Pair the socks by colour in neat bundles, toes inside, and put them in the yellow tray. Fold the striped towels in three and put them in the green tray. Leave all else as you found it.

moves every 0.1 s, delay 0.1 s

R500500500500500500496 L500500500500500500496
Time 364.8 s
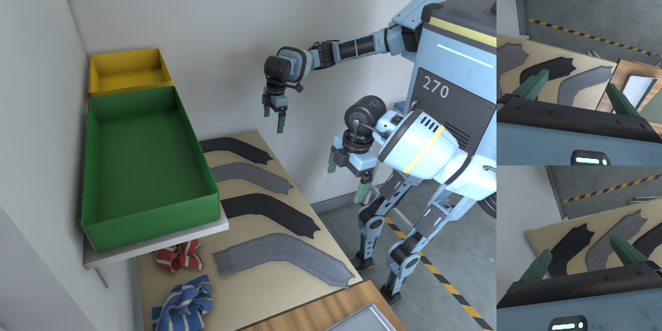C541 R525657491500600501537501407110e574612549 L565641394500600500536500407110e628600350

R501501497500498500500 L502501499500499500500
R503501493499496500495 L506502498500498500497
R505502489499494501500 L509504497500498500500
R506503487499492501497 L511505497500497500496
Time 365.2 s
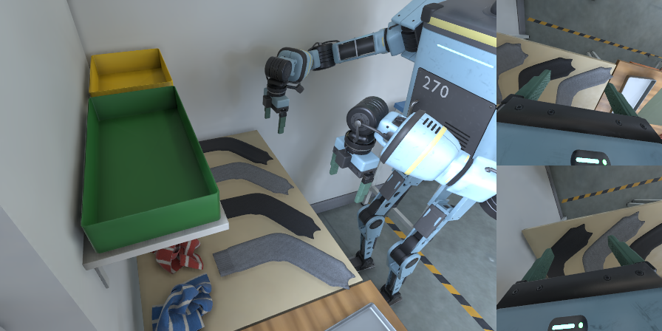C541 R526658489499600500542500409103e574613548 L567642393499600500538500408103e630601348

R507503485498490501500 L513506497500496500500
R508503483498489501496 L515506496500496500497
R509504481498489501500 L516507495500496500500
R509504480498488501497 L517507495500495499496
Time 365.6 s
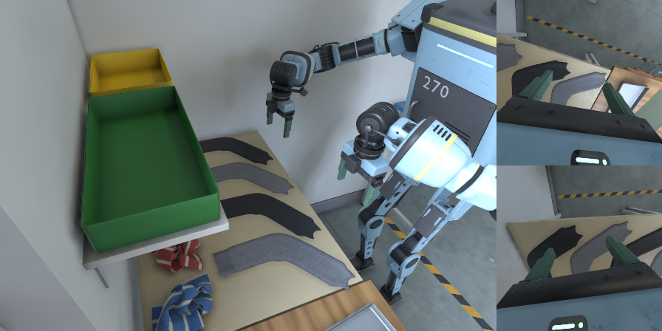C541 R530659481498600497556498417096e574615546 L574645392499600500544500410096e634604344

R509504479498487501500 L518507495500494499500
R510505477498486501496 L519508495500494500497
R511505476497485501500 L520509495500495500500
R512505475497484501497 L521509494500494500496
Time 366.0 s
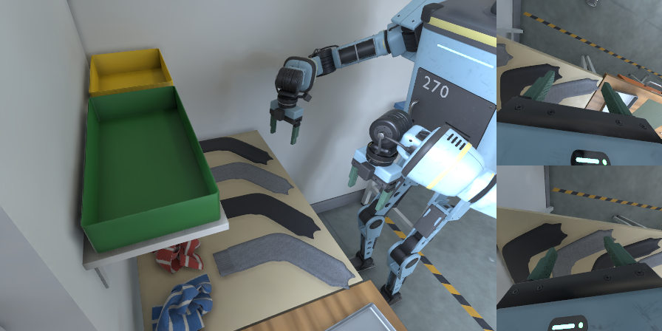C541 R535661471498600493573497432089e573617541 L582649390500600500552500414089e641607340

R512505474497484501500 L522509494500494500500
R512506474497484501496 L522509494500494499497
R512505474497484501500 L522509494500494499500
R512505474497484501497 L522510494500493500496
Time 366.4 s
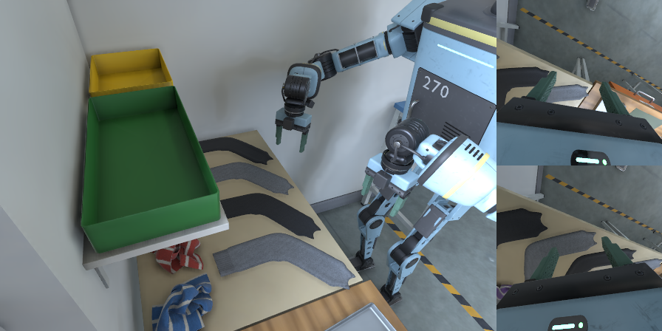C541 R540664460499599488588495452082e573619536 L592653387500600500560500420082e649610335

R513505473497484501500 L522509494500493500500
R513506473497483502496 L523509493500494500497
R512505474497483502500 L522509493500494500500
R512505474497484501497 L522510494500494499496
